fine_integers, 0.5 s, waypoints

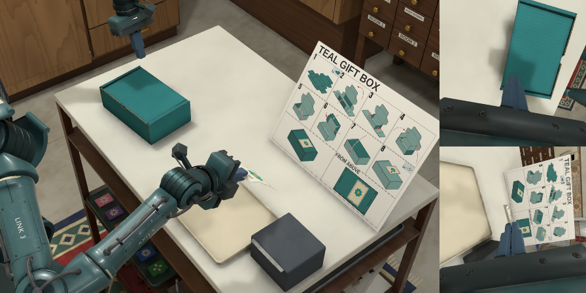R 412 -496 181, 84 8 -53, 54 -6 84, 0. L 564 32 148, 0 -26 -97, -100 2 -1, 0. Base. Camera -211 -1088 1108, 49 52 -70, 72 -70 -1
41249,-49642,18121,16504,16259,9982,0,56426,3247,14782,20585,-21062,2786,0,0,0,0

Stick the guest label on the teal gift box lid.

49011,-30710,17350,15383,15919,10791,0,56427,3251,14761,20582,-21060,2793,0,-2,0,-2
